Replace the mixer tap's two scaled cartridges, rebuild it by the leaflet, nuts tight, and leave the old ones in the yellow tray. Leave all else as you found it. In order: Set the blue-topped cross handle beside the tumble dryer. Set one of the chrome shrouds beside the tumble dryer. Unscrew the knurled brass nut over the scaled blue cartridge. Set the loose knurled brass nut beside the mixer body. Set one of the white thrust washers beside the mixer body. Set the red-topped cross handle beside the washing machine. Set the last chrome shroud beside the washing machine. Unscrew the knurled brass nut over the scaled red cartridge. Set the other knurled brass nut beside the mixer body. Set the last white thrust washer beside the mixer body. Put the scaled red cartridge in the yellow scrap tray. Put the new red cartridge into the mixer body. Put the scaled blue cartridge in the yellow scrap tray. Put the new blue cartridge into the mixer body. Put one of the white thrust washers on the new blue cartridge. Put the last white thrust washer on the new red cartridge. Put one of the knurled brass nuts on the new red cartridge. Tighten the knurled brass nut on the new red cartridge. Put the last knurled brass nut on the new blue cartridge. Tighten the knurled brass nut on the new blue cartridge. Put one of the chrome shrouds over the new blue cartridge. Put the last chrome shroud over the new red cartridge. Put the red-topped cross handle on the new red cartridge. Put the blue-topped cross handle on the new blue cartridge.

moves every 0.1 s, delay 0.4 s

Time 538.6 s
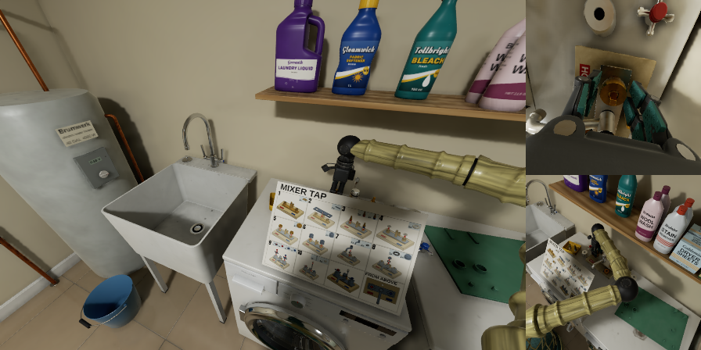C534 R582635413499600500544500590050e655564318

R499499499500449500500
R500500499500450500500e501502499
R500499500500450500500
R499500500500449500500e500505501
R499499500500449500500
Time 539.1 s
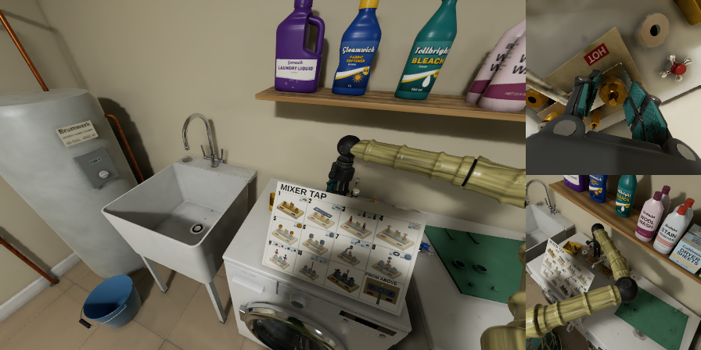C534 R582635413500600500456500590050e656565318

R500500499500449500500
R499499500500449500500e501502499
R499499500500450500500
R499500500500450500500e501502499
R499499500500450500500
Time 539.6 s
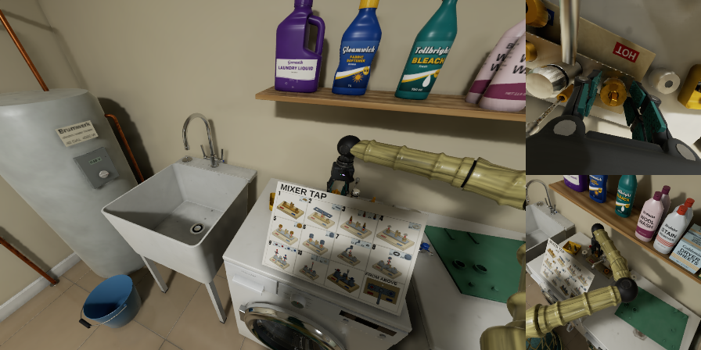C534 R582635413500600500401500516050e656567318

R500500499500449500500e501502499
R500499500500449500500
R499500500500449500500e500504501
R499499500500449500500
R500500499500449500500e501502499
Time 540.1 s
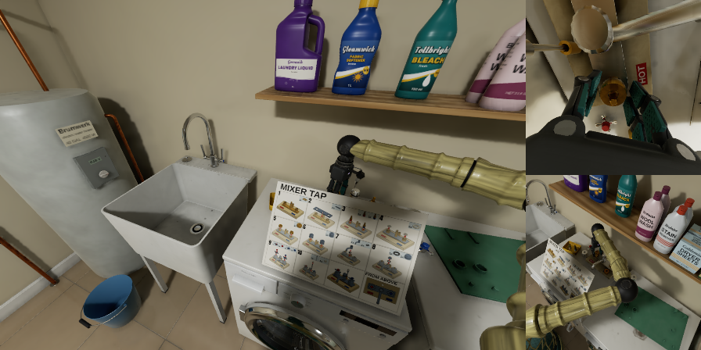C534 R582635413500600500429500429050e656567318

R499499499500450500500
R499499499500450500500e501502499
R499499500500449500500
R500500500500449500500e501502499
R500500500500449500500
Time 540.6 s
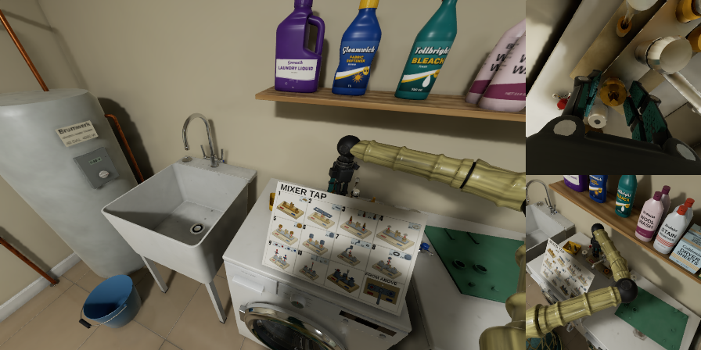C534 R582635413500600500517500401050e656568318

R499500499500450500500e501503499
R499499499500450500500
R500499500499449500500e500504501
R500499500500449500500
R499500500500459500500
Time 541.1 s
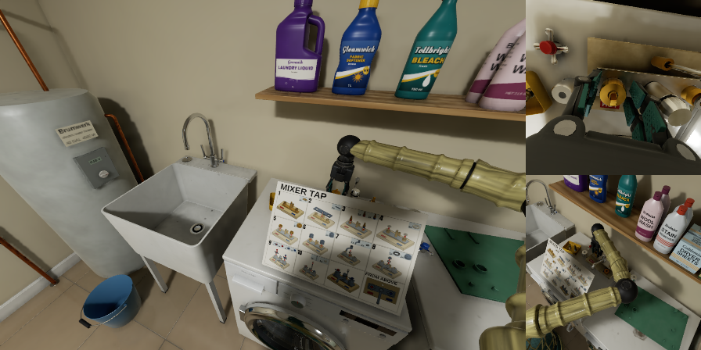C534 R582635413500600500590500457050e656568318

R499500499500479500500
R499499500
hold
R500499500500500500481
hold
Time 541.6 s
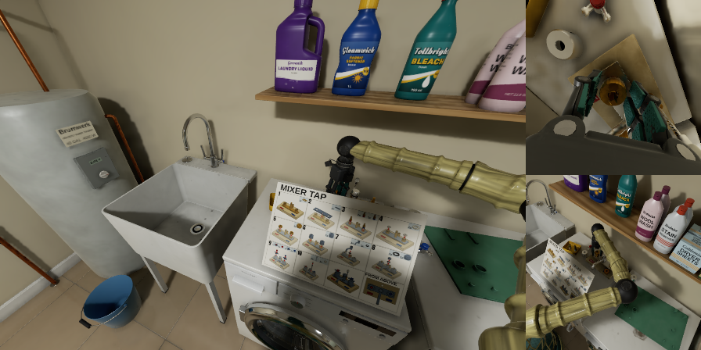C534 R582635413500600500592500539050e656570318

hold
hold
hold
hold
R499500500500522500500e500502500
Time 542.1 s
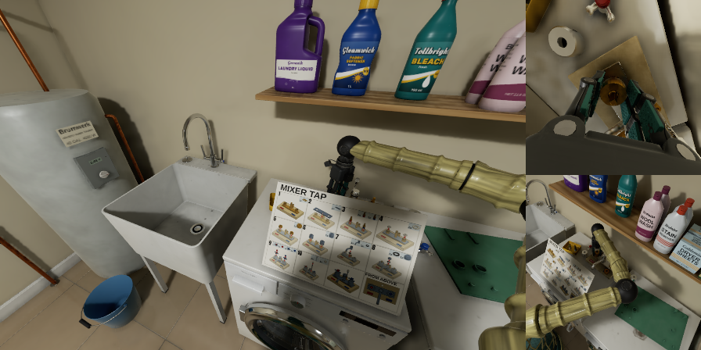C534 R582635413500600500592500540039e656570318

R499500500500543500500
R499500500500550500500e500500500
R500500500500550500500
R500500500500551500500e500500500
R500500500500551499500
R500500500500551499500e500500500
R499500500500551500500
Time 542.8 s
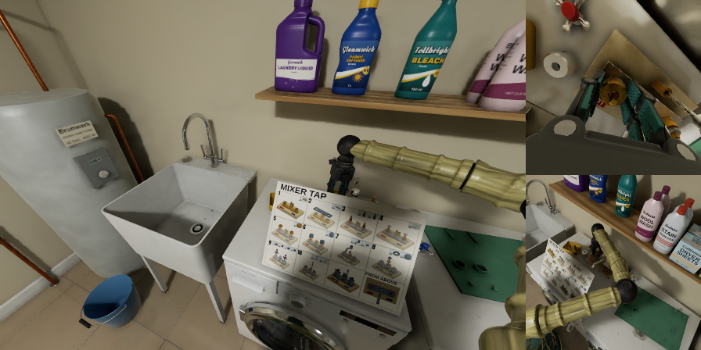C534 R582635413500600500600500490039e656569318

R500500500500551499500
R500500500500551499500e499499501
R500500500500551500500
R500500500500551500500
R500500500500551499500e500499500
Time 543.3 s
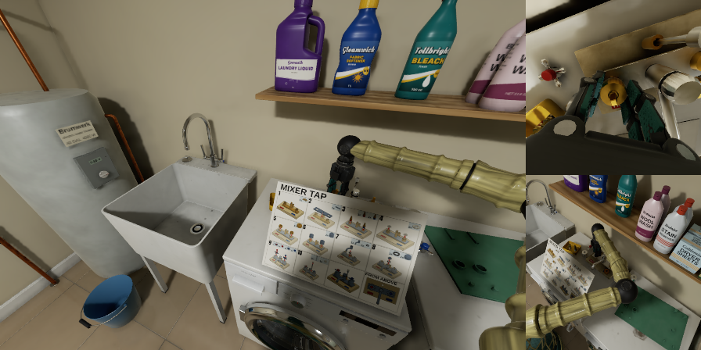C534 R582635413499600500550500413039e656569318

R499500500500551499500
R500500500500550500500e500499500
R500500500500550500500
R500500499500551500500e499499501
R500500499500551500500
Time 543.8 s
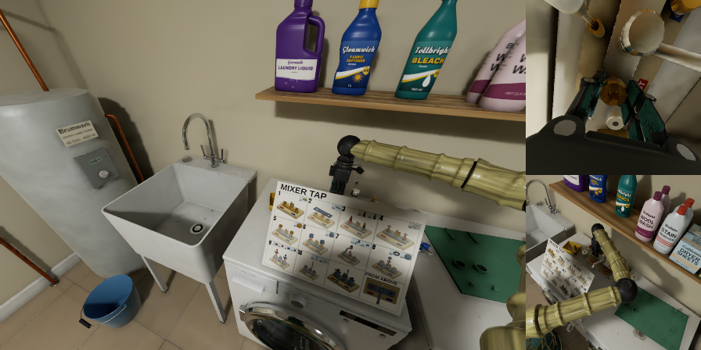C534 R582635413500600500458500409039e656568318

R500500499500551500500e500500500
R499500499500551499500
R499500499500551500500e499499501
R499500500500551500500
R500500499500551500500e499499501
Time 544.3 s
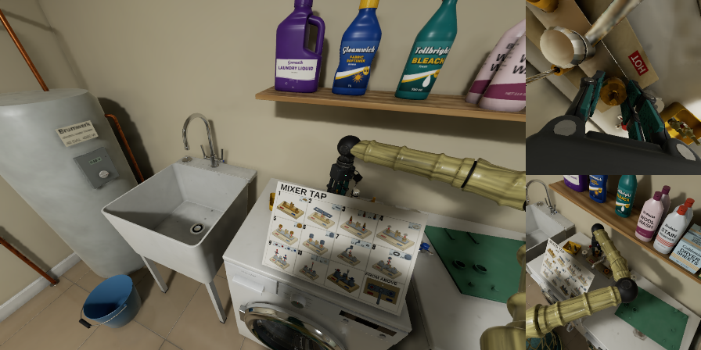C534 R582635413499600500402500481039e656567318

R500500499500551500500
R500500499500551500500e500500500
R499500500500551500500
R499500500500550500500e499499501
R499500500500550500500
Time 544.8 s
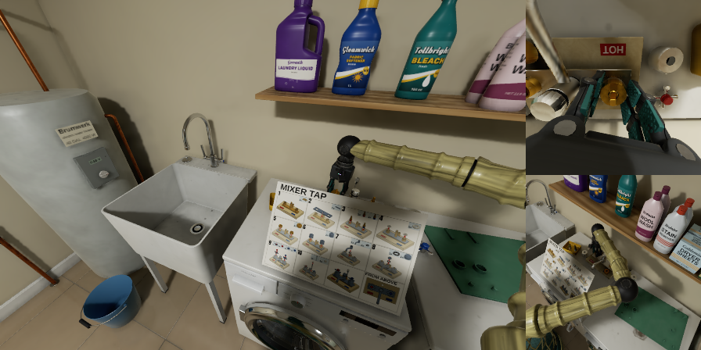C534 R582635413500600500428499569039e656566318

R499500500500551500511e499499501
R499500500500538500500
R500500500500517500500
hold
R499499499
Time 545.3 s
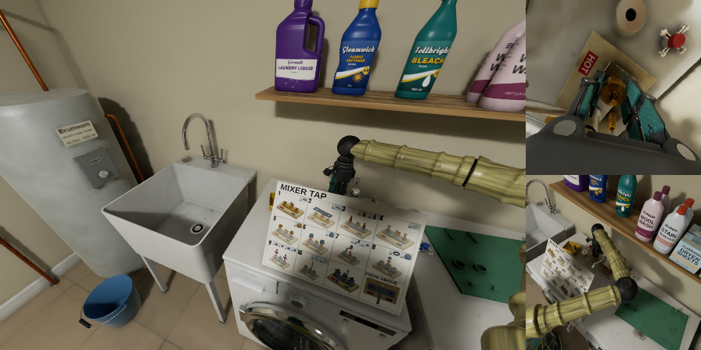C534 R582635413500600500514500599039e655565318

R499499499500486500500
R499500500500466500500e499502502
R499500500500453500500
R499500499500450500500e501503499
R500499499500450500500
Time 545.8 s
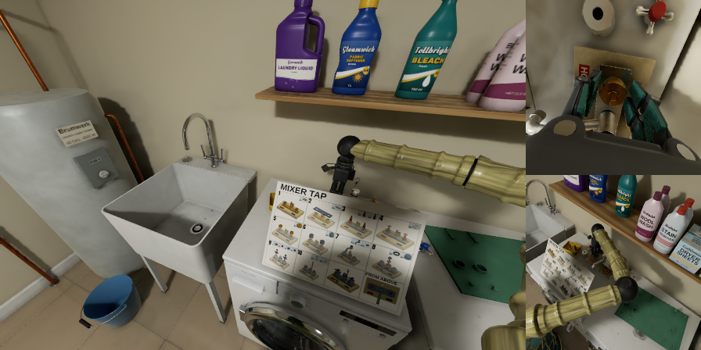C534 R582635413500600500547500588050e655564318

R500499500500449500500e499503502
R499499500500449500500
R499500500500449500500e499503502
R500499500500450500500
R500499499500450500500e501503499
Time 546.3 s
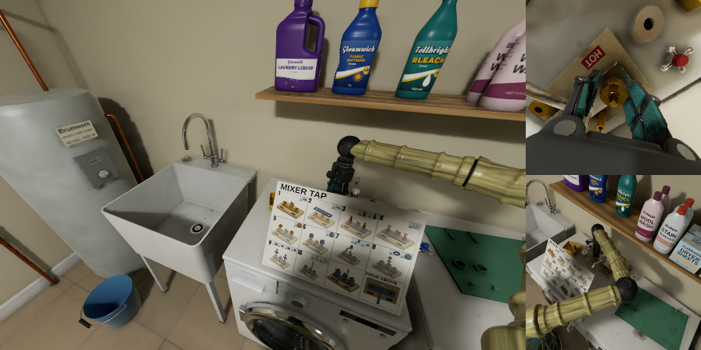C534 R582635412500600500469500595050e656565318

R499500499500449500500
R499500500500449500500e499503502
R499499500500449500500
R500500499500449500500e501503499
R500499500500450500500
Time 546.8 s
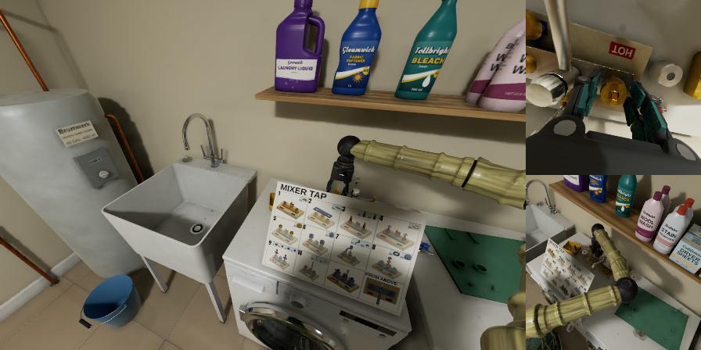C534 R582635413499600500405499530050e656566318

R499499500500450500500e501502499
R499499500500449500500
R499500499500449500500e501502499
R499499500500449500500
R500499500500449500500e501502499
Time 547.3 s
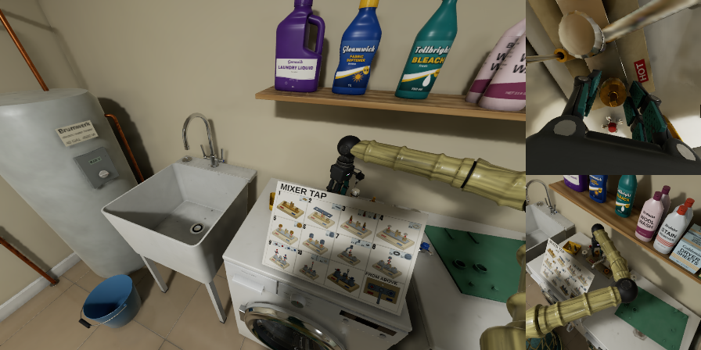C534 R582635413500600500420499440050e656567318

R499499500500450500500
R499500499500450500500e500503501
R499499500500449500500
R500500500500449500500e501502499
R500500500500449500500
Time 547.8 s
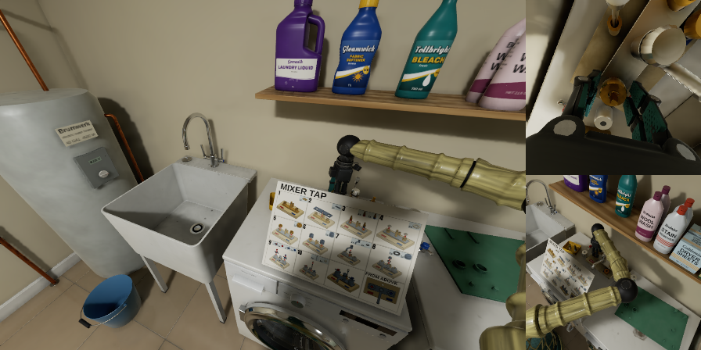C534 R582635413500600500503500400050e656568318

R500499499500449500500e501503499
R499498499500450501500
R499500499500450500500e501502499
R499499500500449500500
R499500500500455500500e501503499
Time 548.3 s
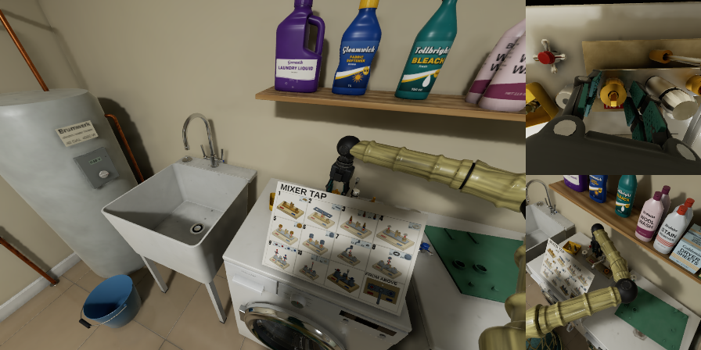C534 R582635413500600500583500445050e656569318

R500499500500474500500
hold
R499499500
R499499500500501500480
hold
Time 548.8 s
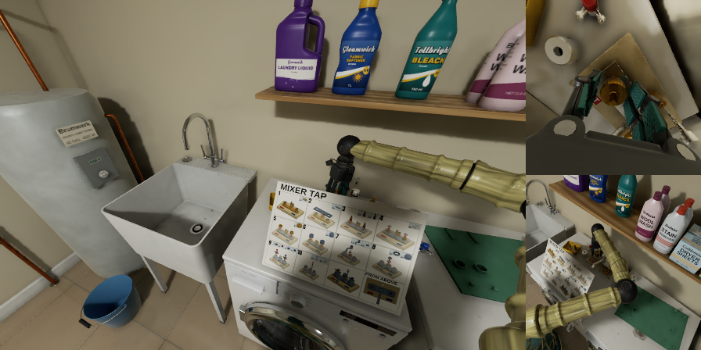C534 R582635413500600500595500532050e656569318

R500500500500500500500
hold
R499500500
hold
hold
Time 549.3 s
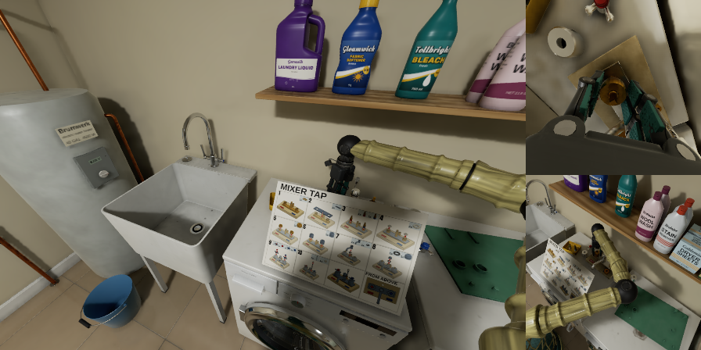C534 R582635413500600500592500539039e656570318

R500501500500521500500
R500501500500542500500e501500499
R500501500500551500500
R500501500500551500500e500500500
R500501500500551499500
R500501500500551499500e500500500
R500501500500551500500
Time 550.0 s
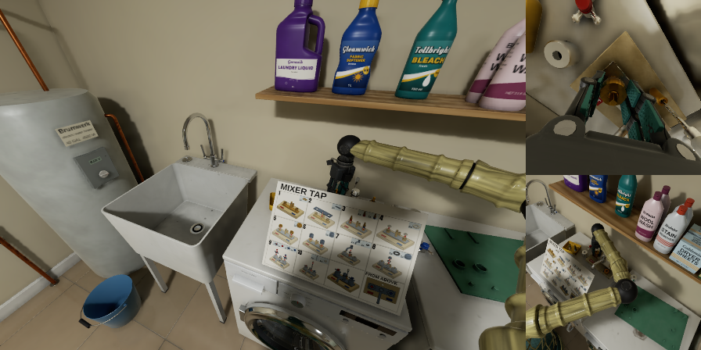C534 R582635413500600500600500510039e656570318

R500501500500551500500
R500501500500551499500e500500500
R500501500500551499500
R500501500500551500500
R500501500500551500500e500499500
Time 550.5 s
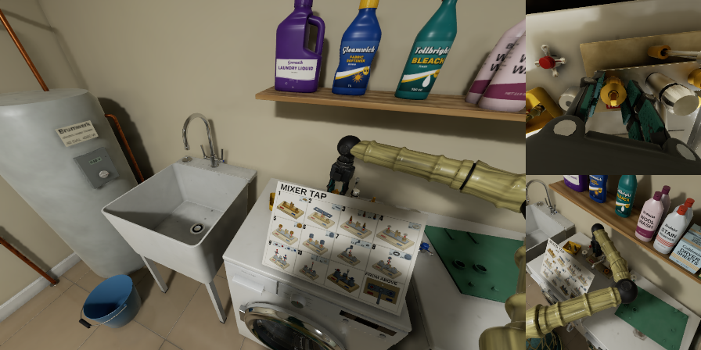C534 R582635413499600500566500425039e656569318

R500501500500551499500
R500501500500551500500e500500500
R500501500500551500500
R500501499500551499500e499499501
R500501499500551500500
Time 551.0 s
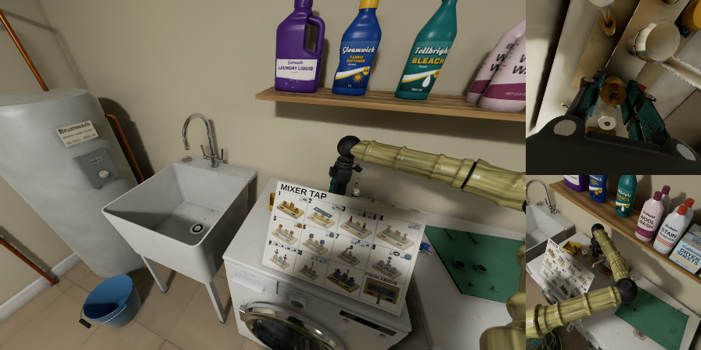C534 R582635413500600500476500403039e656568318

R500501500500551500500e500500500
R500501499500551499500
R500501500500550500500e499499501
R500501500500550500500
R500501499500551500500e499499501
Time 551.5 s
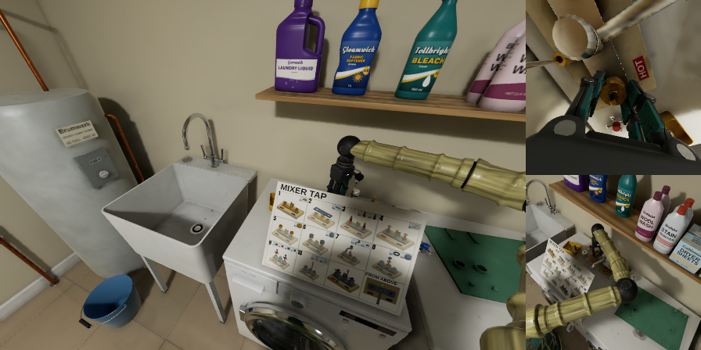C534 R582635413500600500407500463039e656567318

R500501499500551500500
R500501499500551500500e500499500
R500501500500551500500
R500501500500551500500e500500500
R500501500500551500500
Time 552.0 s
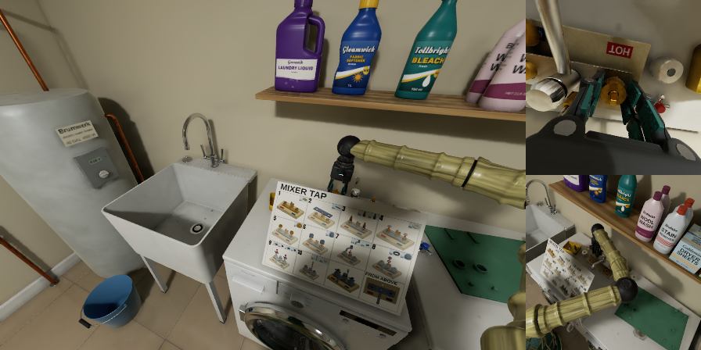C534 R582635413500600500416500554039e656566318

R500501499500551500500e500500500
R500501499500550500511
R500501499500538500500
R500501500500517500500
hold
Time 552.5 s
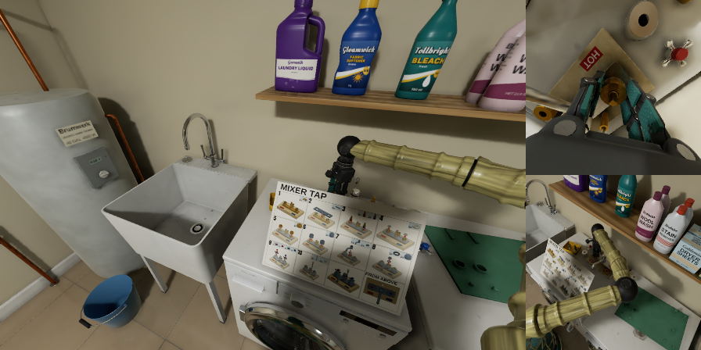C534 R582635413500600500496500600039e656565318

hold
hold
R498499499
R498499499500487500500e499503502
R499499500500466500500
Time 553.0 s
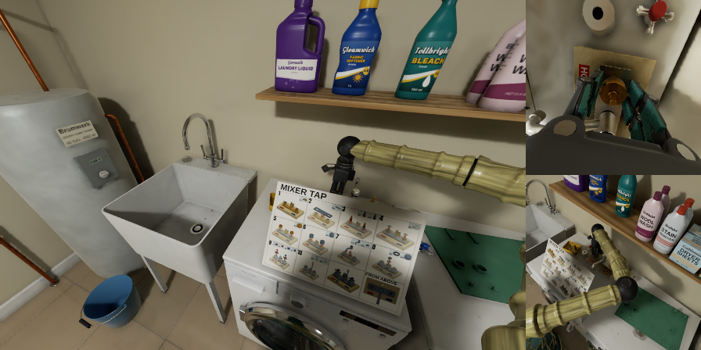C534 R582636413500600500547500588049e655564318

R500500500500453500500e501503499
R500500500500450500500
R499500499500450500500e499503502
R499499500500449500500
R499500499500449500500e500504501
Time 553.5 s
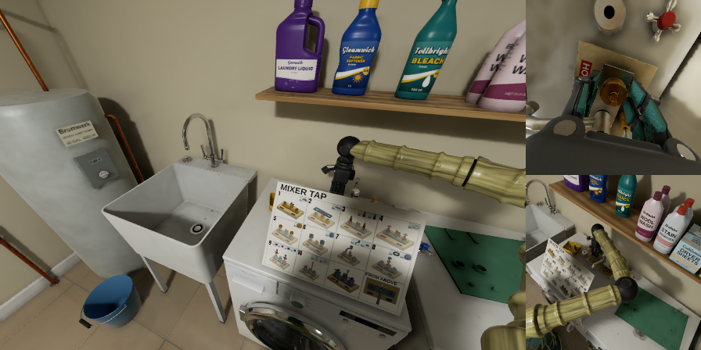C534 R582636413500600500525500597050e655565318

R499499500500449500500
R500499500500449500500e501503499
R500499500500449500500
R500500499500450500500e501502499
R499499500500450500500
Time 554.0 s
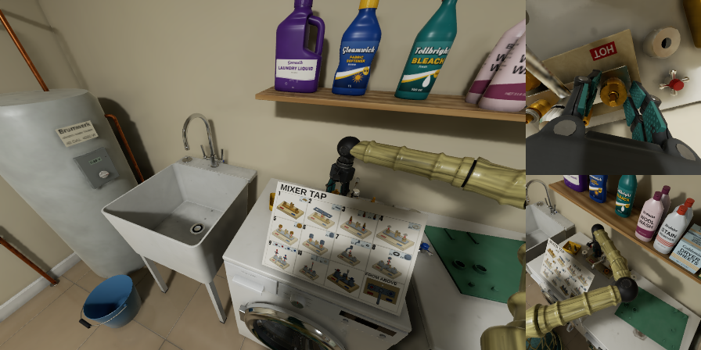C534 R582636413500600500436500577050e656566318

R499500500500449500500e499503502
R499499500500449500500
R500500499500450500500e501502499
R499499499500449500500
R499499500500449500500e501503499
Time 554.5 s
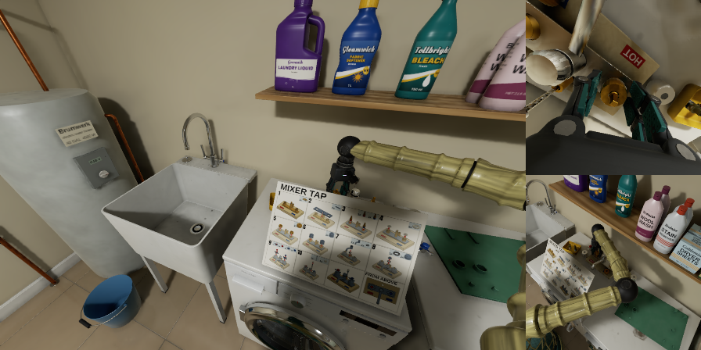C534 R582636413499600500400499493050e656567318

R499499500500450500500
R500500500500450500500e501502499
R499499500500450500500
R499499499500449500500e501502499
R499499500500449500500
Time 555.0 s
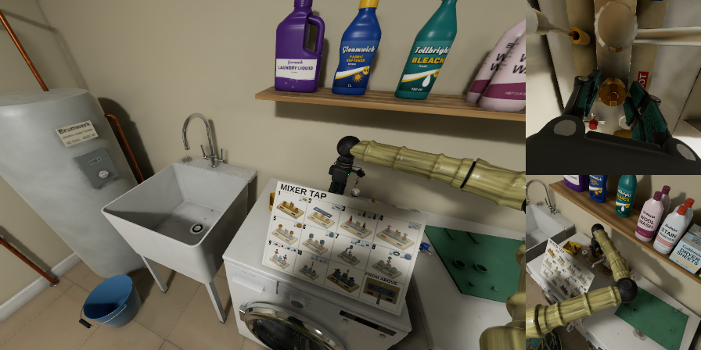C534 R582635413500600500449500414050e656568318

R500500500500449500500e501502499
R500499500500450500500
R499500499500450500500e502503498
R499499499500449500500
R500500499500449500500e501502499
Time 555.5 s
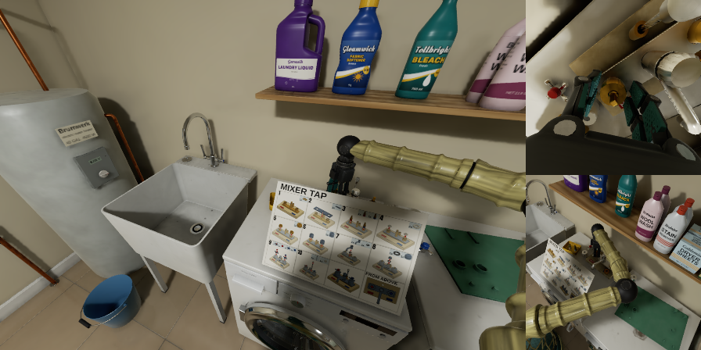C534 R582635413500600500540500408050e656568318

R499499500500449500500
R499500500499449500500e499503502
R499499500500456500500
R500500500500475500500
R500499499500492500500
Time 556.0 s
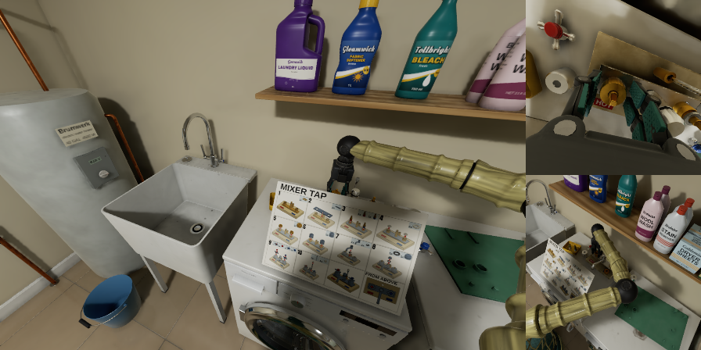C534 R582635413500600500598500479050e656569318

hold
R499499500500500500480
hold
hold
hold
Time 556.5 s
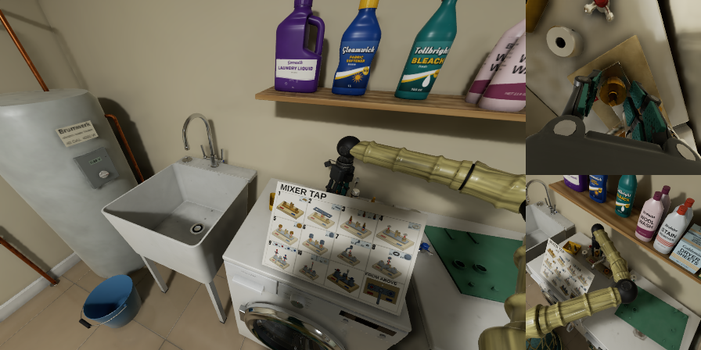C534 R582636413500600500592500539050e656570318

hold
hold
R500500500500522500500e501502499
R500501500500543500500
R500501500500550500500e500500500
R500501500500551500500
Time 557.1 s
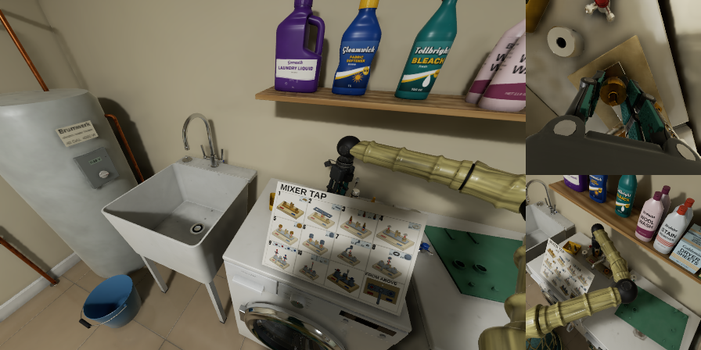C534 R582635413500600500592500539039e656570318

R500501500500551500500e500500500
R500501500500550499500
R500501500500550499500e500500500
R500501500500551499500
R500501499500551499500
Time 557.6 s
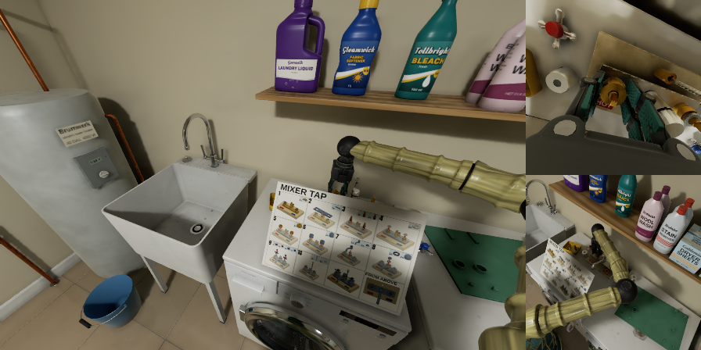C534 R582635413500600500593500462039e656569318

R500501499500551499500e500500500
R500501499500551499500
R500501500500551499500
R500501500500551499500e500500500
R500501500500551499500
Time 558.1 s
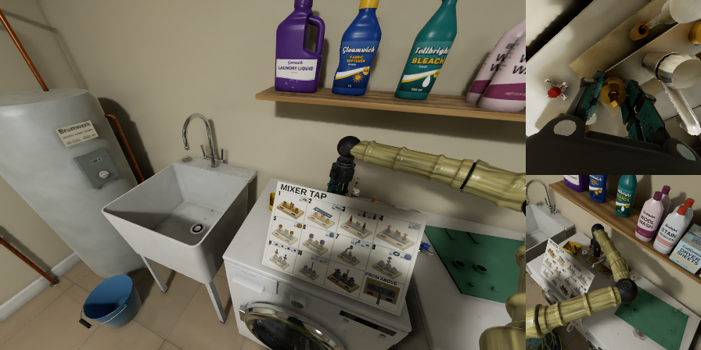C534 R582636413499600500523500403039e656568318

R500501499500551499500
R500501499500551499500e499498501
R500501499500550499500
R500501499500551499500e500500500
R500501499500551499500
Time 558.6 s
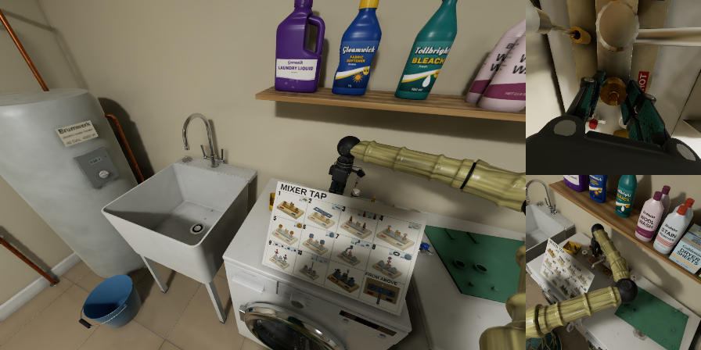C534 R582636413500600500427500432039e656567318

R500501499500551499500
R500501499500550499500e499499501
R500501499500551500500
R500501499500551500500e500500500
R500501499499550500500
